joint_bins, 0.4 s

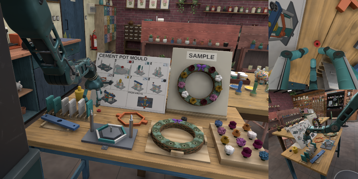R joints -3 28 61 -15 -51 -156, 597 8 47, 0 0 -100, -97 26 0, 34, tips 0 -25 152, 22 13 152, -22 13 152. Torso joints 751. Base. Camera -337 -325 520, 92 11 -37, 14 -99 4

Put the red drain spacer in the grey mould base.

131 127 130 131 128 124 59 128 128 128 128 128 128 128 128 128 128 128 128 128
